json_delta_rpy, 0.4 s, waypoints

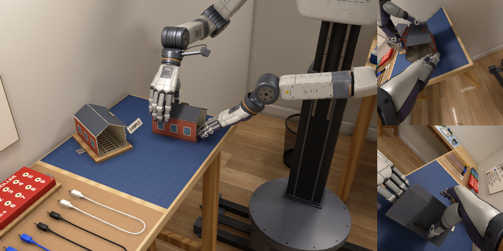R 451 -395 930, 0 0 -100, 98 18 0, 96, tips 15 -14 122, 21 106 124, 4 107 125, -12 107 122, -28 103 103. L 400 -210 843, 0 4 -100, -22 98 4, 29, tips 56 -104 74, 27 -143 96, 4 -153 102, -18 -145 97, -40 -123 85. Base. Camera 1329 124 1533, -74 -39 -55, -46 89 -1

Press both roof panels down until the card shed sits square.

{"right": {"position": {"x": 3.7, "y": -0.5, "z": -4.1}, "rotation": {"roll": 0.2, "pitch": -0.4, "yaw": 0.1}, "grip": 0.93, "thumb": {"thumb_x": 0.9, "thumb_y": 10.1, "thumb_z": 3.0}, "index": {"index_x": -0.1, "index_y": -0.5, "index_z": 0.1}, "middle": {"middle_x": -0.2, "middle_y": -0.4, "middle_z": -0.7}, "ring": {"ring_x": 0.1, "ring_y": 0.6, "ring_z": 0.1}, "little": {"little_x": -0.2, "little_y": 1.0, "little_z": -0.6}}, "left": {"position": {"x": 0.2, "y": 3.3, "z": -8.1}, "rotation": {"roll": 2.8, "pitch": 1.1, "yaw": 0.3}, "grip": 0.15, "thumb": {"thumb_x": 0.6, "thumb_y": 0.8, "thumb_z": 0.8}, "index": {"index_x": 0.0, "index_y": 0.1, "index_z": 0.1}, "middle": {"middle_x": 0.7, "middle_y": 14.6, "middle_z": 14.3}, "ring": {"ring_x": 0.1, "ring_y": 0.0, "ring_z": 0.0}, "little": {"little_x": -0.2, "little_y": -0.3, "little_z": 0.6}}}
